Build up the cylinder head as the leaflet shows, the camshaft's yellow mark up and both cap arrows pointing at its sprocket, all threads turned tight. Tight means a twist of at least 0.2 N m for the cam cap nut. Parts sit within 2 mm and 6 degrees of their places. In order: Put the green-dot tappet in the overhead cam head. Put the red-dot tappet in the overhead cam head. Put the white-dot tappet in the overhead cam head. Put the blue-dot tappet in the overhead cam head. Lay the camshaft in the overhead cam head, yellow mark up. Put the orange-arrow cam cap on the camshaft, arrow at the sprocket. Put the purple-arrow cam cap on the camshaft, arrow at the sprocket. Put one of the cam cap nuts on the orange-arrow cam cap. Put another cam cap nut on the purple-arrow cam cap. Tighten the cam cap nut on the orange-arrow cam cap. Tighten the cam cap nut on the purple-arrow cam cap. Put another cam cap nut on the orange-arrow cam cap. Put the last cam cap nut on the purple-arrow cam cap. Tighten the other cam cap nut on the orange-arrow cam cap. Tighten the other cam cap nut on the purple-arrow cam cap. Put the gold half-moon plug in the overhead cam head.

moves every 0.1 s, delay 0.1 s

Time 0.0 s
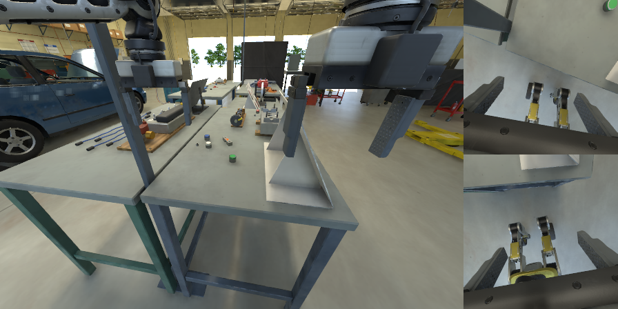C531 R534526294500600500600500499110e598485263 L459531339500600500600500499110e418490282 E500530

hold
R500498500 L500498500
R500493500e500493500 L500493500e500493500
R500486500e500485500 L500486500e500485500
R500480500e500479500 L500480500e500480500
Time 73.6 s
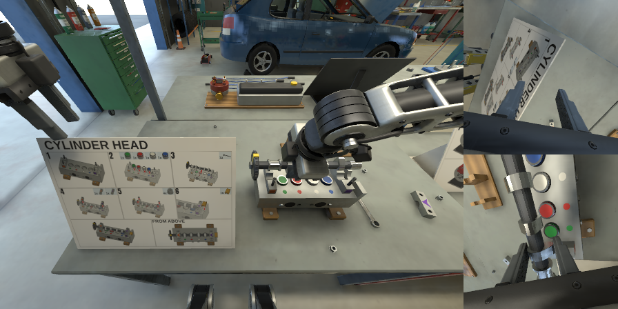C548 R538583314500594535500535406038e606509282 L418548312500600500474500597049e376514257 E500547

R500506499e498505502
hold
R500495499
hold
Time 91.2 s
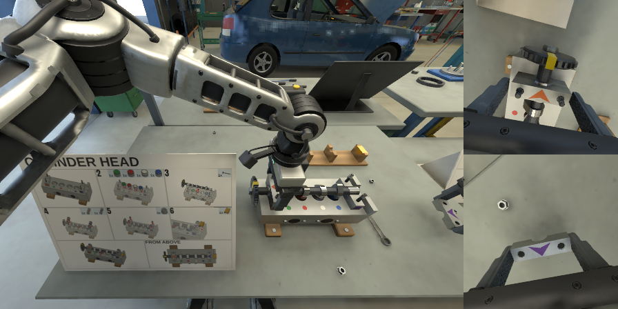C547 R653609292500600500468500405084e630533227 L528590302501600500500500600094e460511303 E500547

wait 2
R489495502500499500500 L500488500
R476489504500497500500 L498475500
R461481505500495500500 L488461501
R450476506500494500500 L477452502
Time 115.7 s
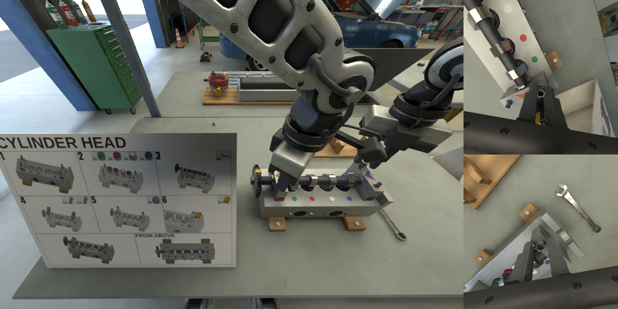C547 R581572309500600500594500465022e626523254 L528572295500600499436500423012e467481284 E500547

R500500500
hold
hold
hold
R500500500500524500500 L500500500500525500500
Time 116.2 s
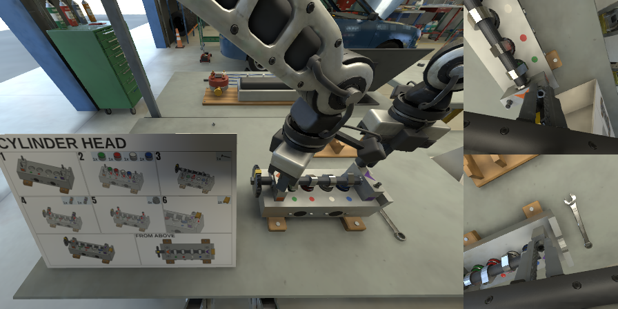C547 R581572309500600500598500481013e626523254 L528573295500600499436500423012e467481284 E500547

R500500500500547500500 L500500500500549500500
R500500500500557500500 L500500500500559500500
R500500500500558500500 L500500500500559499500
R500500500500558500500e500496499 L500500500500559499500
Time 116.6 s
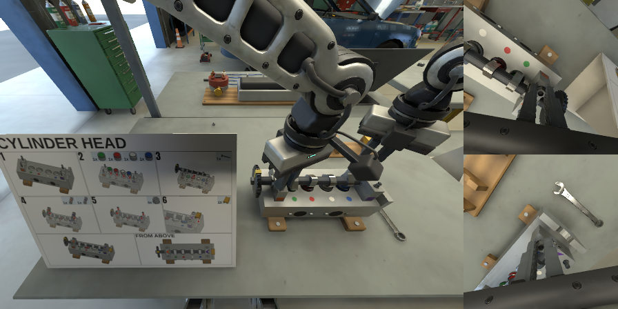C547 R581572309500600500574500433013e626523254 L528573294500600500405500470012e464485289 E500547

R500500500500558500500 L500500500500559500500e493515512
R500500500500558500500 L500500501500559500500
R500500500500558500500 L501500500500560500500
R500500500500558500500 L501500500500560500500
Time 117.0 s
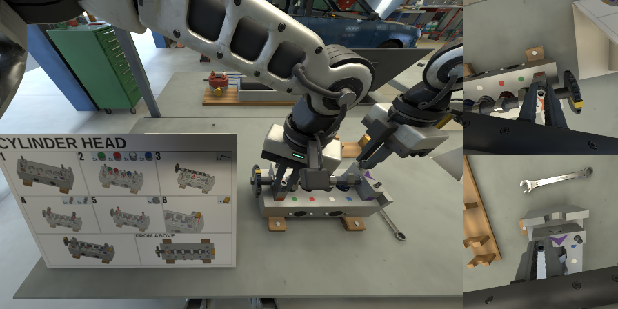C547 R581573309500600500487500401013e626522254 L528573295500600500422500562012e460494296 E500547

R500500500500558500500 L501500500499559500500
R500500500501558500500 L501500500499559500500e496514507
R500500501501558500500 L501500500500560499500
R500500501500558500500 L501500500500560499500
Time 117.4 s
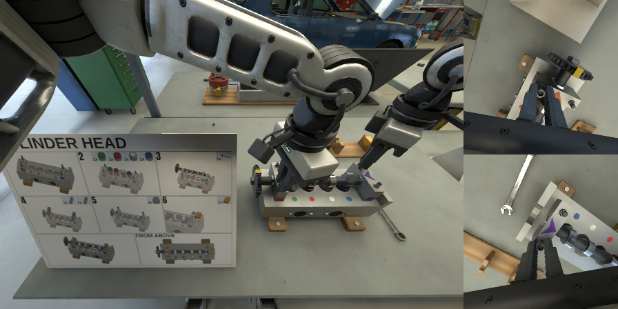C547 R581572309500600500417500444013e626523253 L528572295499600500498500600012e458500299 E500547

R500500501500558500500e500498500 L501500500499559500500
R500500501500558500500 L501500500499559500500
R500500501500558500500 L501500500500560500500
R500500501500558500500 L501500500500560500500
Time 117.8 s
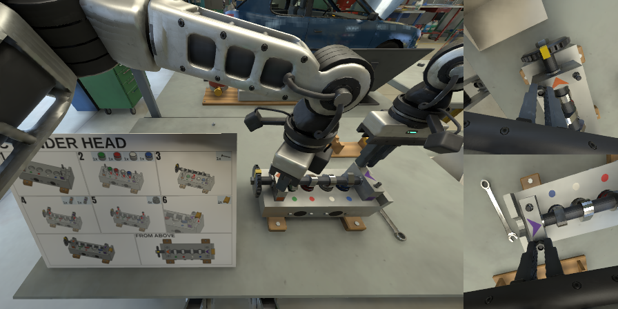C547 R581573309500600500401500515013e626523254 L528573295499600500568500574012e458505301 E500547

R500500501500558500500e500497499 L501500499499560500500e498509503
R500500501500558499500 L501500499499559500500
R500500501500559499500 L501500499500559500500
R501500501500558500500 L500500499500560500500
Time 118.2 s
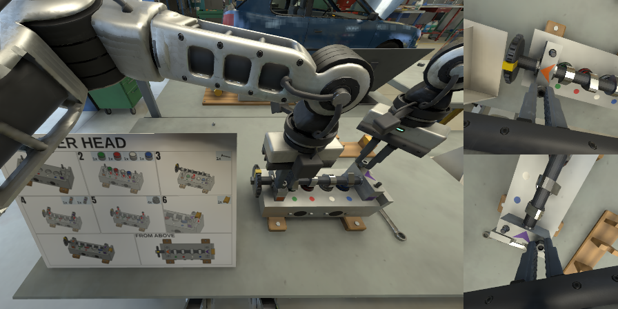C547 R581572309500600500447500585013e626522254 L528573295500600501600500495012e457509303 E500547

R501500500501558500500 L500500499499560500500
R501500500500558499500e501497498 L500500499499560500500
R501500500500554499500 L500500500500556500500
R500500500500535500500 L500500500500535500500
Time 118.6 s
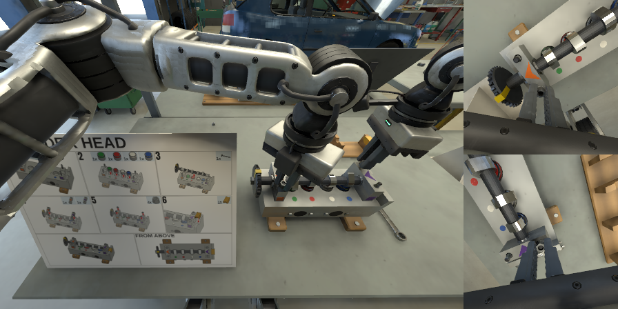C547 R581573309500600500538500592013e626522253 L528573295501600500551500414012e457515304 E500547

L500500500500513500500
R500500500500502500500
hold
R500500500500500500510 L500500500500500500510
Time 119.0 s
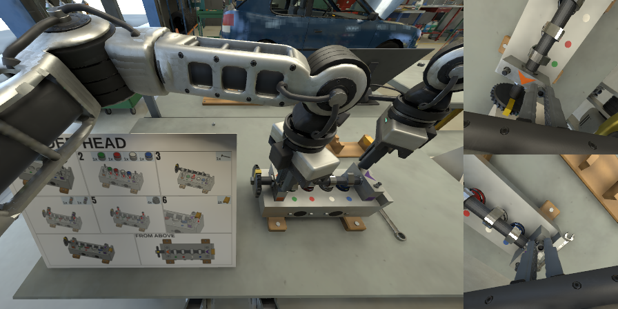C547 R581573309500600500557500582012e626522253 L528573295501600500532500405012e456516304 E500547

hold
hold
hold
R500500500500496500500 L500500500500496500500
